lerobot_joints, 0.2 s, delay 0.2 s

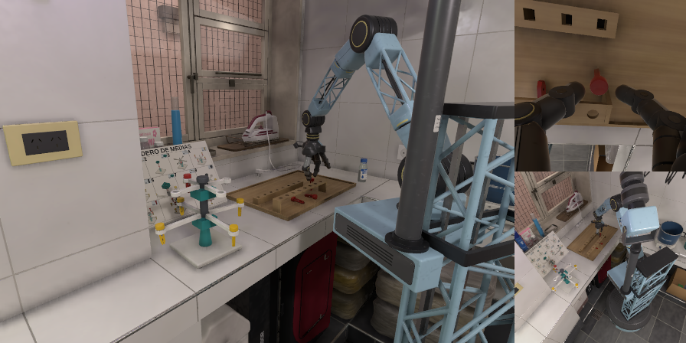R joints 1 33 0 104 -6 42 63, 724 -23 92, 3 -6 -100, 51 -86 7, 37, tips 0 -31 176, 30 122 159, 0 29 178, -30 123 159. Torso joints 501. Base. Camera -502 727 503, 90 -34 -27, -35 -94 1
{"j1.pos": 0.7, "j2.pos": 32.7, "j3.pos": 0.3, "j4.pos": 103.8, "j5.pos": -5.5, "j6.pos": 41.7, "j7.pos": 62.6, "grip.pos": 24, "thumb_x.pos": 0.0, "thumb_y.pos": -31.0, "thumb_z.pos": 176.0, "index_x.pos": 30.3, "index_y.pos": 122.3, "index_z.pos": 159.2, "middle_x.pos": 0.0, "middle_y.pos": 29.1, "middle_z.pos": 177.9, "ring_x.pos": -30.3, "ring_y.pos": 122.9, "ring_z.pos": 158.6, "t1.pos": 500.8, "forward.pos": 0.0, "left.pos": 0.0, "turn_left.pos": 0.0}

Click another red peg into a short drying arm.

{"j1.pos": 0.6, "j2.pos": 33.4, "j3.pos": 0.1, "j4.pos": 104.0, "j5.pos": -5.6, "j6.pos": 40.5, "j7.pos": 62.7, "grip.pos": 12, "thumb_x.pos": 0.0, "thumb_y.pos": -22.0, "thumb_z.pos": 176.0, "index_x.pos": 30.3, "index_y.pos": 125.0, "index_z.pos": 156.6, "middle_x.pos": 0.0, "middle_y.pos": 20.4, "middle_z.pos": 177.9, "ring_x.pos": -30.3, "ring_y.pos": 125.3, "ring_z.pos": 156.3, "t1.pos": 500.8, "forward.pos": 0.0, "left.pos": 0.1, "turn_left.pos": 0.0}
